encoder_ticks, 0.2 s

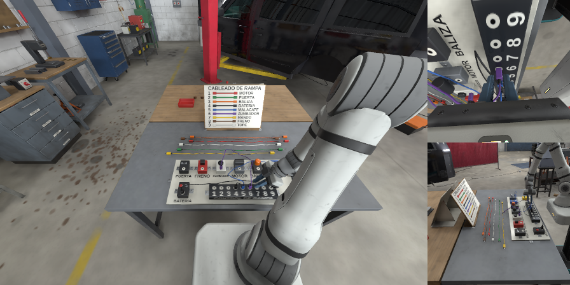R joints 32 22 140 40 45 -158, 343 -57 929, -1 54 -84, -100 0 1, 18. Torso joints 528. Base. Head 0 46. Camera 5 150 1561, 70 0 -72, 0 -100 0
2414,2296,3640,2505,2563,254,18,528,0,0,2048,2047,2570

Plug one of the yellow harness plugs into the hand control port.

2417,2224,3620,2452,2637,328,24,528,0,0,2048,2047,2570
